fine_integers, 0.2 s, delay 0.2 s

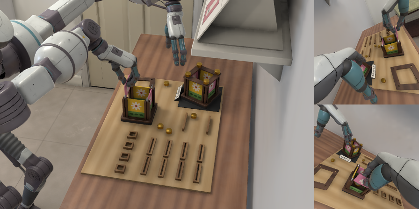R 594 245 170, 4 12 -99, 96 28 7, 0, tips 21 48 152, 34 67 154, 8 67 154. L 653 513 166, 0 -2 -100, -72 70 -1, 119, tips 21 14 152, 30 -130 154, 6 -130 154. Base. Camera 1351 -858 1114, -39 68 -62, 87 49 0
59440,24477,16976,-18492,-24860,-1813,0,2128,4775,15244,3370,6656,15442,844,6730,15391,65251,51343,16631,12199,-28859,250,11900,2141,1354,15193,2991,-12961,15359,577,-13013,15448,0,0,0

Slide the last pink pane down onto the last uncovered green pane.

59299,24825,16120,-18743,-25241,-1300,0,2335,6338,14696,3139,5878,15152,803,6077,15017,65241,51357,16630,12199,-28859,249,11900,2140,1352,15194,2991,-12958,15361,574,-13009,15449,-11,6,1
